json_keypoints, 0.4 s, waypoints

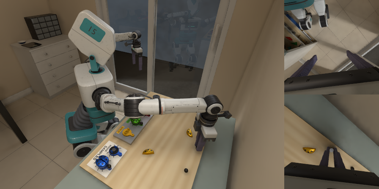R 389 -649 32, 0 0 -100, -43 -90 0, 17. L 440 200 89, 0 0 -100, 0 100 0, 128. Base. Camera -49 -956 672, 34 74 -58, 91 -42 -1
{"right": {"points": [389.9, -648.8, 152.1, 397.4, -632.4, 32.0, 381.5, -665.5, 32.1]}, "left": {"points": [439.9, 200.5, 208.7, 439.9, 274.5, 88.7, 439.9, 126.5, 88.7]}, "base": [0.0, 0.0, 0.000]}

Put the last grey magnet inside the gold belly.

{"right": {"points": [361.8, -625.8, 207.3, 365.0, -616.6, 87.3, 358.3, -635.5, 87.4]}, "left": {"points": [440.5, 200.0, 208.6, 440.4, 273.9, 88.5, 440.4, 125.9, 88.6]}}
